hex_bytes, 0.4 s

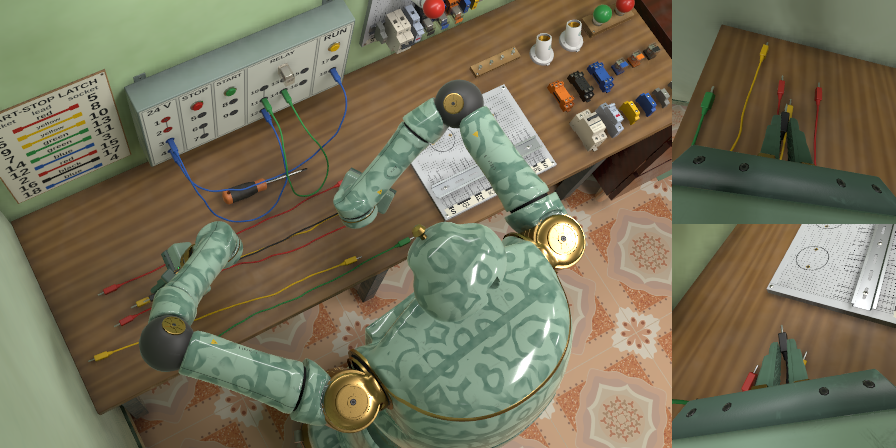R 260 1761 739, 32 74 59, 88 -1 -47, 11. L -199 1747 461, -60 75 -27, -44 -2 90, 11. Base. Camera 2606, 9 94 34, 100 -10 0

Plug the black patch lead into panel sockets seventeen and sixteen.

90287D6819377D673EFFF7808E23ED52972A9BAFFF800800800
